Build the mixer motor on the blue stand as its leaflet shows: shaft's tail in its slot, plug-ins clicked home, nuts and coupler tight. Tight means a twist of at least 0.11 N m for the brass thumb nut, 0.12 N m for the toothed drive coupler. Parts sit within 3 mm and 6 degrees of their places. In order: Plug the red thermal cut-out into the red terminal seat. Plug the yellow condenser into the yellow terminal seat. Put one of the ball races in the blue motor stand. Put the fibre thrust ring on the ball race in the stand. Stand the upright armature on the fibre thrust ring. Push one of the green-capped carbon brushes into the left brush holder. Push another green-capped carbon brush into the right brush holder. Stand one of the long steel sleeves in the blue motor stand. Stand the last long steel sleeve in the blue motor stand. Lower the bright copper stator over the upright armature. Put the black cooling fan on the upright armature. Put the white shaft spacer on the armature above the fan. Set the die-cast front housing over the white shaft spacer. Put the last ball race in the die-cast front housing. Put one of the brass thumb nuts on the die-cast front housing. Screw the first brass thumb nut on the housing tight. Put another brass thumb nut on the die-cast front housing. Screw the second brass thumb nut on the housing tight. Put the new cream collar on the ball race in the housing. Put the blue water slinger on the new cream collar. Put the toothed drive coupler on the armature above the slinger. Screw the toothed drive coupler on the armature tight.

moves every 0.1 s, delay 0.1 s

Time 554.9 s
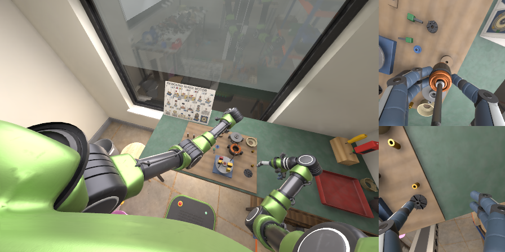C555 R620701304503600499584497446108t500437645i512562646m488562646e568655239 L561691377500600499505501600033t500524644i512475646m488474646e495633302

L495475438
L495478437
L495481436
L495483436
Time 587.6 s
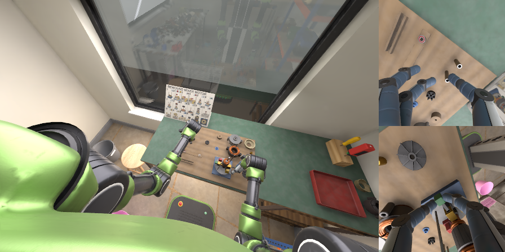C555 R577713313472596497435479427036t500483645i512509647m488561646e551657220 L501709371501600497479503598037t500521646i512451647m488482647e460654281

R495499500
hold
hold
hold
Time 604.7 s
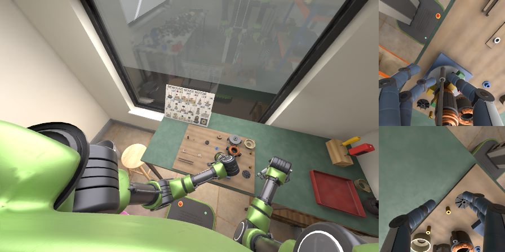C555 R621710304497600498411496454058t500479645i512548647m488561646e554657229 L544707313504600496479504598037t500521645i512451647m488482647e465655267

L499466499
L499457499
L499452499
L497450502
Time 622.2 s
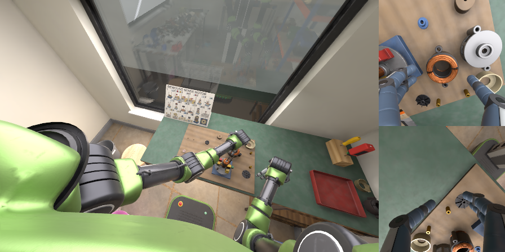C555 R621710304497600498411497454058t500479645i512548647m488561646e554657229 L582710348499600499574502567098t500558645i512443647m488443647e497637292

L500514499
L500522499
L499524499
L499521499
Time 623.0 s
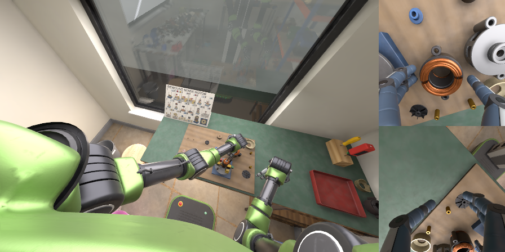C555 R621710304497600498411497454058t500479645i512548647m488561646e554657228 L582721347499600499574502567098t500558645i512443647m488443647e501633294

hold
L499501500
L499500500
hold
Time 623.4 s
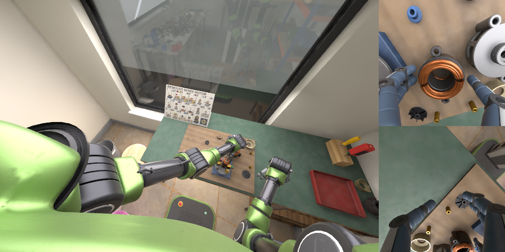C555 R621710304497600498411497454058t500479645i512548647m488561646e554657229 L582723347499600499574502567098t500558645i512443647m488443647e502632294

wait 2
Lt500495500i500503500m500504500
Lt500487500i500511500m500511500
Li500511500m500511500
Lt500489500i500511500m500511500
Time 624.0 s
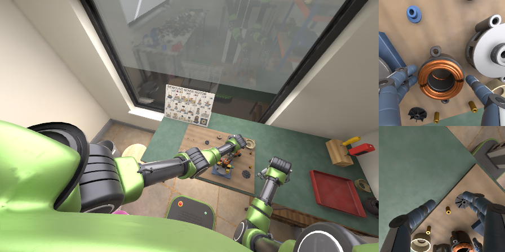C555 R621710304497600498411496454058t500479645i512548647m488561646e554657229 L582723348499600499574502567089t500553645i512446647m488447647e502632295

Lt500495500i500499500m500499500
Lt500489500i500507500m500508500
Lt500478497i500517499m500517499
Lt500469493i500526497m500526497
Lt500470494
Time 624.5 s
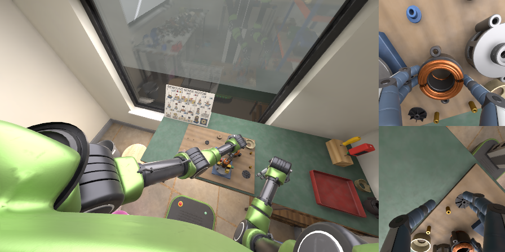C555 R621710304497600498411496454058t500479645i512548647m488561646e553657228 L582723348499600499574502567075t500545645i512452647m488452647e502632294

Lt500469494i500527497m500527497
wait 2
Rm500485501
Rm500479502
Rm500479501
Rm500480500
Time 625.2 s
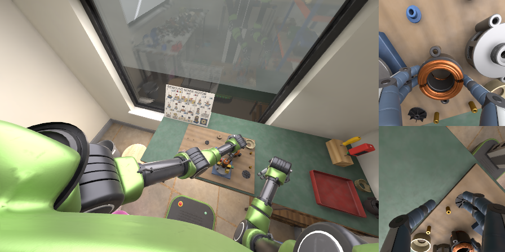C555 R621710304497600498411496454051t500479645i512548647m488546648e553657228 L582723347499600499574502567075t500544645i512453647m488452647e502632294

Rm500482499
Rm500483499
Rm500489499
hold
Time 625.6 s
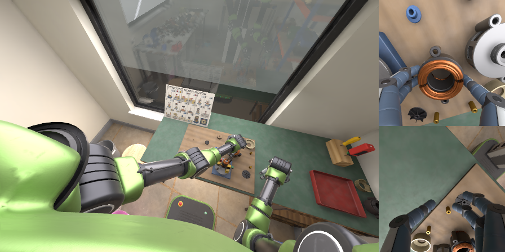C555 R621710304497600498411496454040t500479645i512548647m488525647e553657228 L582723347499600499574502567075t500544645i512453647m488452647e502632294

hold
hold
hold
R498498499
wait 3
R498499499
L498497499
L498493499
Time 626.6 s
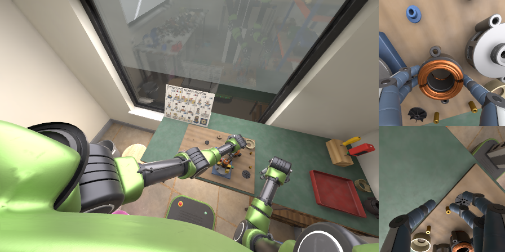C555 R620709304497600498411496454038t500479645i512548647m488521647e553657228 L582723347499600499574502567075t500544645i512453647m488452647e502632294

L498487499
L499474499500496499500
L500460499500490499500
L498447497500484500500
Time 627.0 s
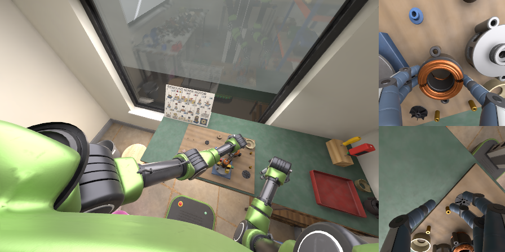C555 R620709304497600498411496454038t500479645i512548647m488521647e553657228 L582720347499600499573502568075t500544645i512453647m488452647e500634293

L496435496500480500500
L494429494500477500500
L491429491500476500500
R499499499 L489431488500475500500
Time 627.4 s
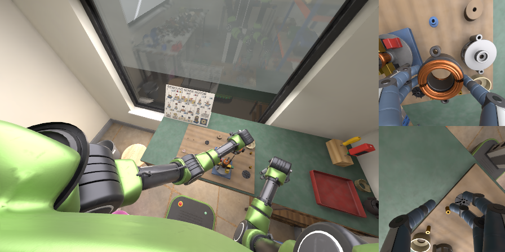C555 R620709304497600498411496454038t500479645i512548647m488521647e553657228 L581701346500600498557502582075t500544645i512453647m488452647e496638289

L486433484500474500500
L481436480500473501500
L477439475499474501500
L471447468499474501500
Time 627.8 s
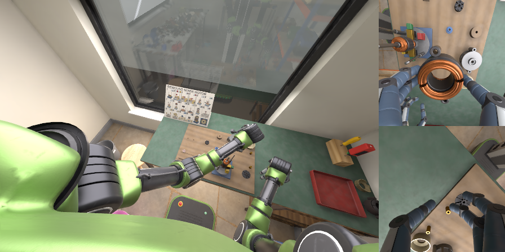C555 R620709304497600498411496454038t500479645i512548647m488521647e553657228 L577679342501600499530501595075t500544645i512452647m488452647e496640286

L467456462499475500500
L462472457500475501500
L461486456500477501500
L467504463499480501500
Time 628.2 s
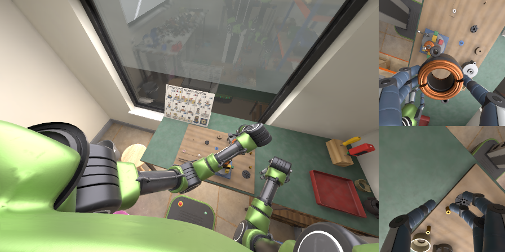C555 R620709304497600498411496454038t500479645i512548647m488521647e553657228 L566664330501600498500502600075t500544645i512453647m488452647e493643281

L475516473499485501500
L486523485499490501500
L493524493
L498520497
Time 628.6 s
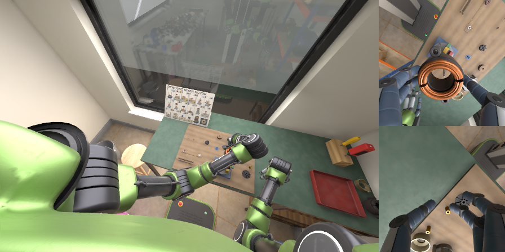C555 R621709304497600498411497454038t500479645i512548647m488521647e554657229 L557669320501600498480502598075t500544645i512452647m488452647e486648276

L498515498
L498510499
L498506499
hold
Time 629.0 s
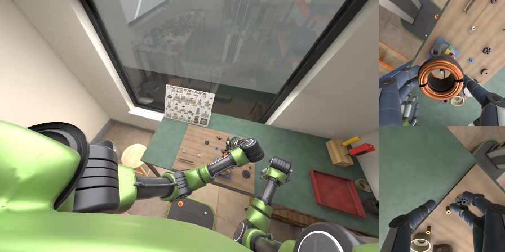C555 R620709304497600498411496454038t500479645i512548647m488521647e553657228 L557676319500600498478502598075t500544645i512452647m488452647e484649274

hold
hold
hold
L499500500501500500500
L499503500
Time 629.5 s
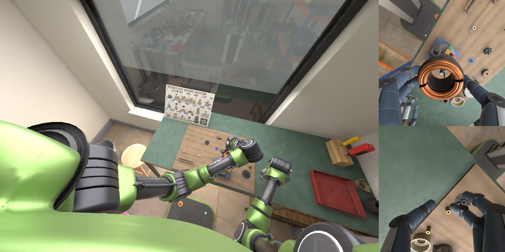C555 R621709304497600498411496454038t500479645i512548647m488521647e553657228 L557677319501600498479502598075t500544645i512452647m488452647e484649274

L499505499
L499504499
L498504499
L498504499
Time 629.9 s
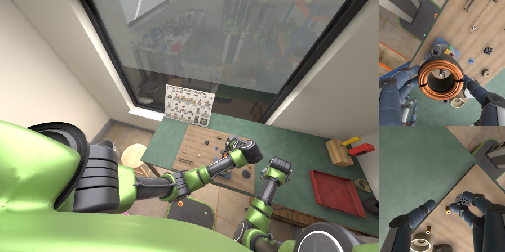C555 R621709304497600498411496454038t500479645i512548647m488521647e553657228 L557680319500600499479501598075t500544645i512452647m488452647e483649274

L498504499
L499502499
L499500499
hold
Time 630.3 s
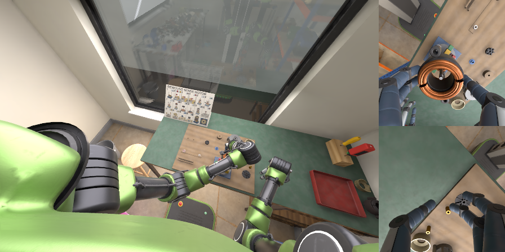C555 R621709304497600498411496454038t500479645i512548647m488521647e553657228 L557682319500600499479501598075t500544645i512452647m488452647e483650274

hold
hold
L498505499
L498515499
L498522499
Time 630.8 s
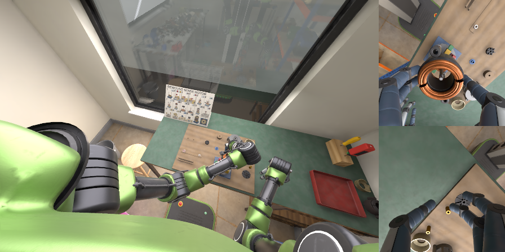C555 R621709304497600498411496454038t500479645i512548647m488521647e553657228 L557683319500600499479501598075t500544645i512452647m488452647e482650274

L499523500
L499523499
L499523499
L499521499
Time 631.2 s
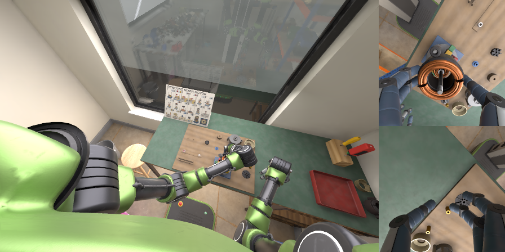C555 R621709304497600498411496454038t500479645i512548647m488521647e553657228 L557692320500600499479501598075t500544645i512452647m488452647e481650273

L498517499
L498513499
L499508499
L499505499
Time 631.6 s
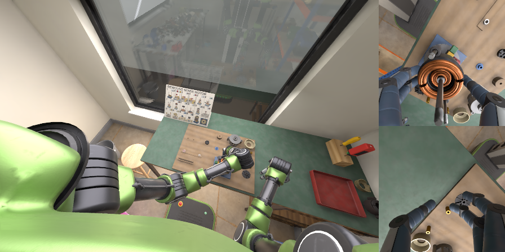C555 R621709304497600498411496454038t500479645i512548647m488521647e553657228 L557700319500600499479501598075t500544645i512452647m488452647e480651273

L499502499
hold
hold
hold
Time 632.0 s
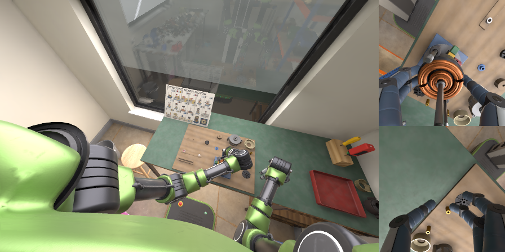C555 R621709304497600498411496454038t500479645i512548647m488521647e553657228 L557702319500600499479501598075t500544645i512452647m488452647e480651273

L499499499t500476496i500520498m500520498
Lt500492500i500507500m500507500
Lt500501500i500499500m500499500
Lt500502500i500498500m500498500
Lt500503500i500497500m500497500
Lt500503500i500496500m500496500
Lt500513500i500490500m500490500
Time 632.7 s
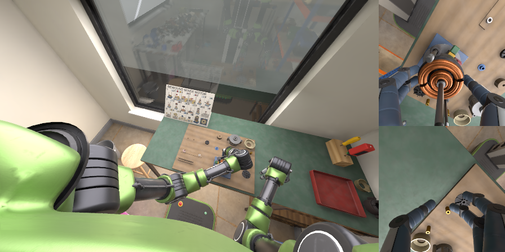C555 R621709304497600498411497454038t500479645i512548647m488521647e554657229 L557702320501600499479501598081t500548645i512450647m488449647e480651273

Lt500510500i500494500m500494500
hold
hold
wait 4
R498499499500502500500
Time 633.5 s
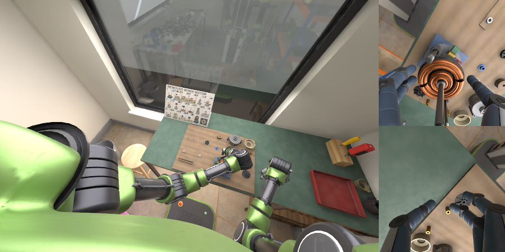C555 R621709304497600498411496454038t500479645i512548647m488521647e554657229 L557702320500600499479501598098t500558645i512443647m488443647e480651273

R498499499500508500500 L498495500
R496499500500516500500 L498491500
R495501500501525500500 L499484500
R493504501500532500500 L499479499
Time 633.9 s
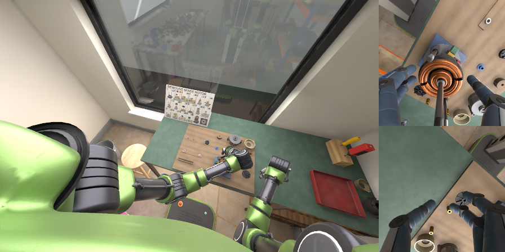C555 R620709304497600499407496465038t500479645i512548647m488521647e554657229 L557700320500600499479501598098t500558645i512443647m488443647e480651273

R493506501500537500500 L499470499
R493506501500539499500 L497463499
R493506500500540500500 L488458501
R493505500500540500500 L475458502
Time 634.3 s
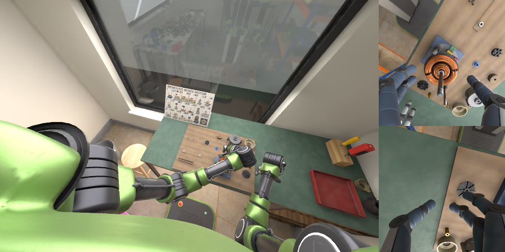C555 R618712304496600501400496507038t500479645i512548647m488521647e556657232 L557690320501600499479501598098t500558645i512443647m488443647e481650273

R492506501501540502500 L459469503
R492505501501540502500 L449482504
R493505500502539503500 L443501505499500500500
R493505500503539503500 L444515505
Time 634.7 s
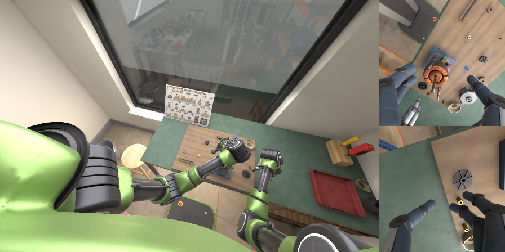C555 R616714305495600504415494553038t500479645i512548647m488521647e558657237 L544680321501600499479501598098t500558645i512443647m488443647e474653272

R493505499505539503500 L447527504
R493505500506539503500 L451534504
R493505500508539503500 L456540503
R493505499509539503500 L460544503499500500500
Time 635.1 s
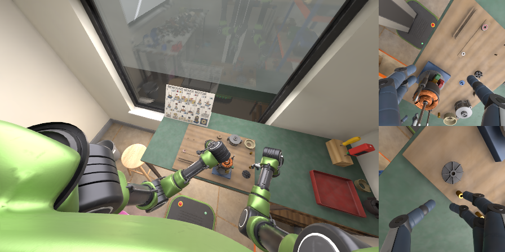C555 R614716305496599512449487585038t500479645i512548647m488521647e561656240 L526690323501600498479503598098t500558645i512443647m488443647e459656267

R492505499510538501500 L466543502
R492504499510538500500 L471540502
R491504500510538500500 L478532501
R491504500510538501500 L484525501
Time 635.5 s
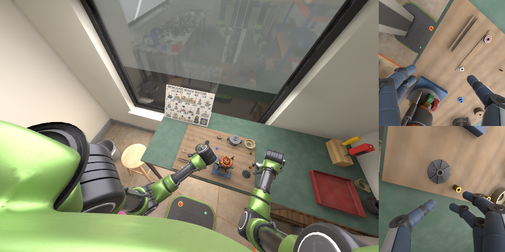C555 R612718306504597525491476597038t500479645i512548647m488521647e560656238 L515704324501600496479504598098t500558645i512443647m488443647e448657261

R491504500509538502500 L491515500
R491503500508539502500
R491503500506539503500
R491502501504539504500
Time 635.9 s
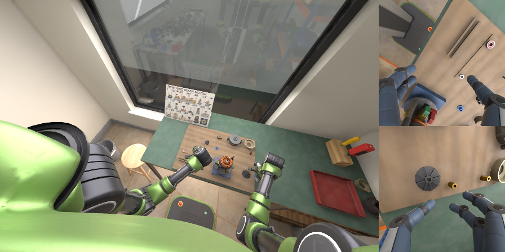C555 R609719306515594530535466587038t500479645i512548647m488521647e558657234 L512710325501600497479504598098t500558645i512443647m488443647e445657259

R490501501501539505500
R490501501500539506500
R490501502498539507500
R491500502498539509500
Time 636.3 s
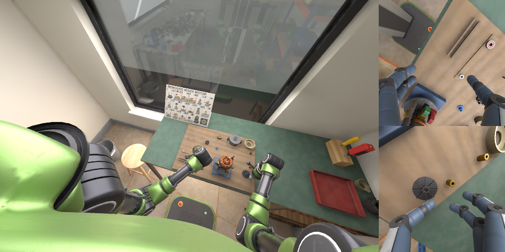C555 R606720307523595523573468561038t500479645i512548647m488521647e557657234 L512710325501600497479503598098t500558645i512443647m488443647e445657259

R491499502497538511500
R492498502496537513500
R492498501496537514500
R492498501496536515500
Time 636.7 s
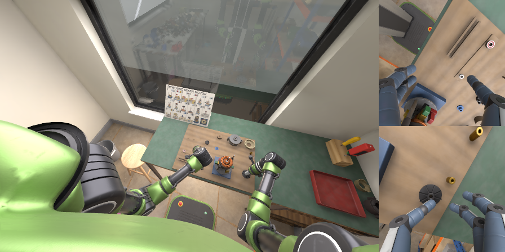C555 R603720308517598509596481523038t500479645i512548647m488521647e559657236 L512710325501600497479503598098t500558645i512443647m488443647e445657259

R492497501496534514500
R492497501497532512500
R493498501498526508500
R495499500499520504500
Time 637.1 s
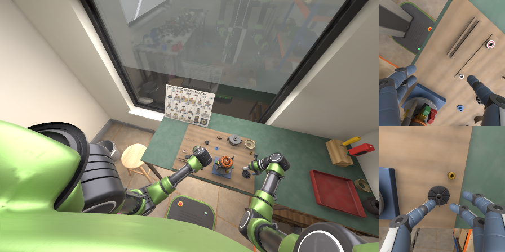C555 R600720308504600501598497483038t500479645i512548647m488521647e561656238 L512710325501600497479503598098t500558645i512443647m488443647e445657259

R497500499500512502500
hold
hold
R499499500
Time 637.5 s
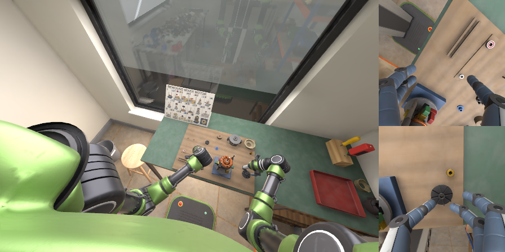C555 R599720308501600500595499469038t500479645i512548647m488521647e561657237 L512710325501600497479503598098t500558645i512443647m488443647e445657259

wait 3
R500506500500499500500
R500512500
R500516500500499499500
R500515499
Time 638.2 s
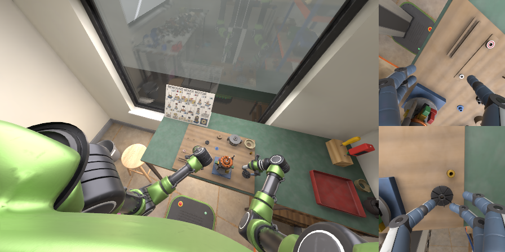C555 R599722309501600500595499470038t500479645i512548647m488521647e561657237 L512710325501600497479503598098t500558645i512443647m488443647e445657259

R500513499
R500510499
R499507499
R499504499
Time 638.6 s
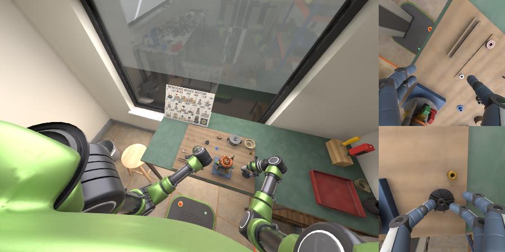C555 R599727308501600500595499470038t500479645i512548647m488521647e561656237 L512710325501600497479503598098t500558645i512443647m488443647e445657259

hold
hold
hold
Rt500506501m500495501
Rm500496501
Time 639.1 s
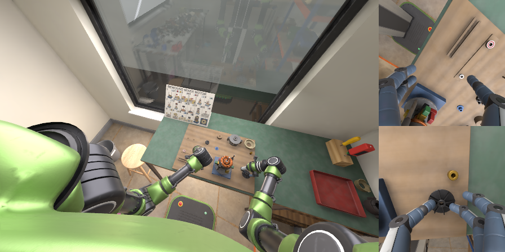C555 R599728308501600500595499470038t500479645i512548647m488521647e561656238 L512710325501600497479503598098t500558645i512443647m488443647e445657259

Rt500506500m500496501
Rt500503500m500494500
Rm500494499
Rm500493499
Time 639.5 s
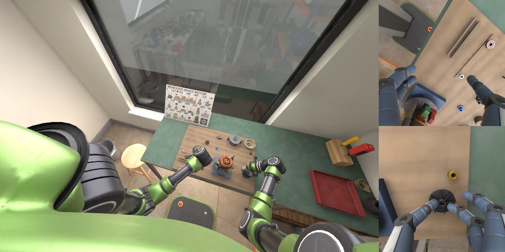C555 R599728308501600500595499470029t500486646i512548647m488517648e561656237 L512710325501600497479503598098t500558645i512443647m488443647e445657259

hold
Rm500496499
Rt500500499m500494498
Rm500493498
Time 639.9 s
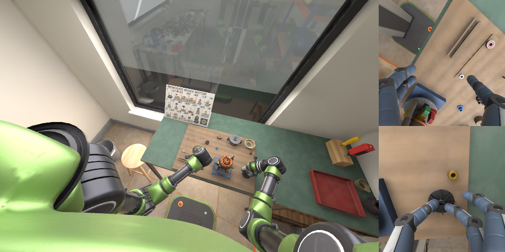C555 R599728308501600500595499470027t500486646i512548647m488512647e561656238 L512710325501600497479503598098t500558645i512443647m488443647e445657259

Rm500492497
Rt500503499m500492497
Rt500505499
Rt500507498m500494497
hold
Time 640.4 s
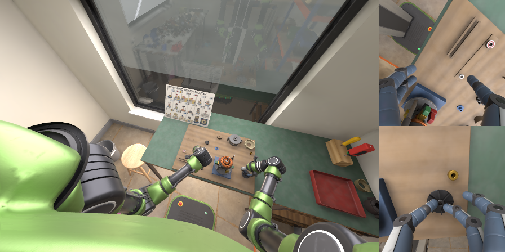C555 R599728308501600500595499470027t500484646i512548647m488509647e561656237 L512710325501600497479503598098t500558645i512443647m488443647e445657259

hold
Lt500504501i500497500m500497500
Lt500510501i500491500m500491500
Lt500511501i500488500m500486500
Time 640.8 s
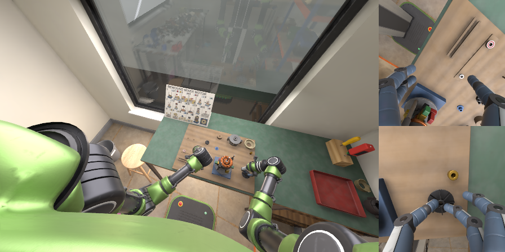C555 R599728308501600500595499470027t500485646i512548647m488511647e561656237 L512710325501600497479503598102t500561646i512441647m488441647e445657259

Lt500511500i500489500m500487500
Lt500508499i500491499
Li500495500m500497500
hold
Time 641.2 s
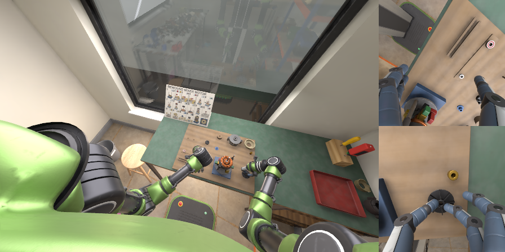C555 R599728308501600500595499470027t500485646i512548647m488511647e561656237 L512710325501600497479503598126t500574646i512426646m488426647e445657259

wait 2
R499496499 Lt500494500i500506500m500506500
R499490499 Lt500488500i500512500m500512500
R497479500 Lt500488500m500511500
R494467501500501500500 Lt500489499i500510499m500510499
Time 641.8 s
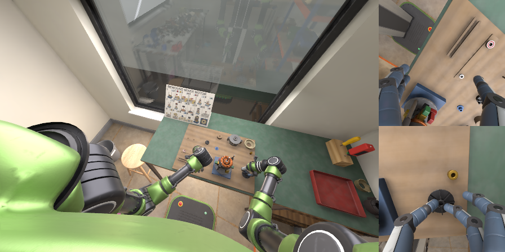C555 R599727308501600500595499470027t500485646i512548647m488511647e561656237 L512710325501600497479503598119t500569646i512432647m488433647e445657259

R487454503500502501500 Lt500489500i500510500m500510500
R481445505500503500500 Lt500488500i500511500m500511500
R475441506500503500500 Lt500488500i500512500m500512500
R470441507500503500500 Lt500488496i500511499m500511498
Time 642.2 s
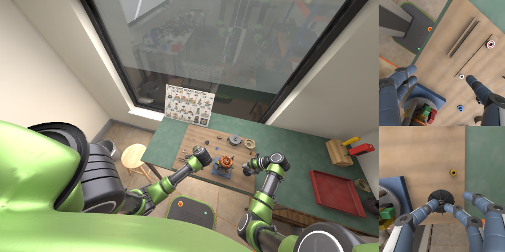C555 R596713310501600500595499468027t500485646i512548647m488511647e559657235 L512710325501600497479503598091t500554646i512445647m488446647e445657259

R467443508501504500500t500501500m500499500 Lt500488491i500511494m500511493
R464444509503504500500m500498499 Lt500486485i500512488m500512487
R462445509504504499500t500502500m500497499 Lt500488487i500513485m500512486
R459447510504503499500m500496498 Lt500489493i500511490m500511491
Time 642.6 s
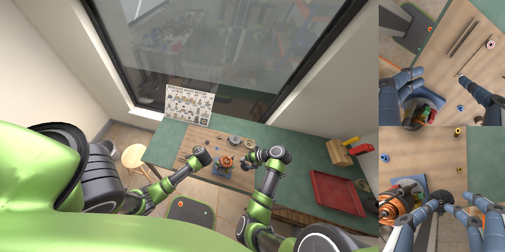C555 R585693313502600501593498464027t500485646i512548647m488511647e557657234 L512710325501600497479503598059t500538637i512461641m488462640e445657259

R457450510503503499500t500503499m500495498 Lt500490498i500510495m500511496
R455454511502504500500m500494497 Lt500494500i500510499m500510499
R454464512499504502500 Lt500494499i500506499m500506499
R456476513496503503500 Li500505500m500505500
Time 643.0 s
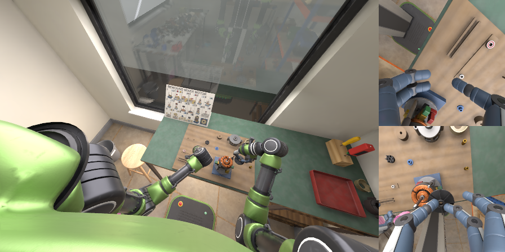C555 R571675317504600505592498460027t500485646i512548647m488511647e556657235 L512710325501600497479503598033t500525630i512475631m488475631e445657259

R467495510495502503500 Lt500495498i500502499m500503499
R480509505 Lt500499500i500502500m500502500
R491512501 Lt500496499i500503499m500503499
Lt500501501i500501500m500501500
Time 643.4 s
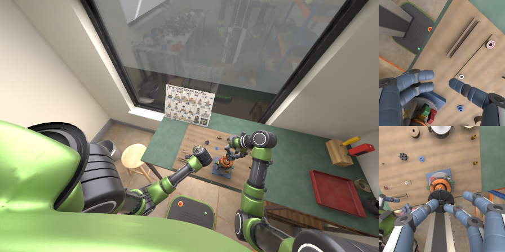C555 R559671320502600500591498458027t500485646i512548647m488510647e556657239 L512710325501600497479503598024t500520629i512479630m488480630e445657259

Lm500499500
R500500499 Lm500499500
hold
hold
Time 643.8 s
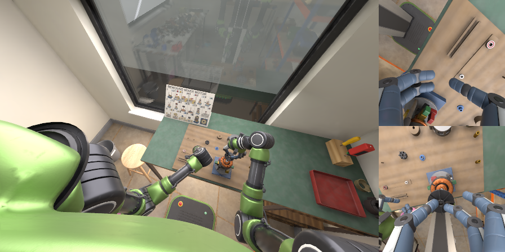C555 R558673321501600500591499458027t500485646i512548647m488510647e556657238 L512710325501600497479503598024t500521629i512480630m488480630e445657259

hold
hold
R500499499 L501500499
hold
hold
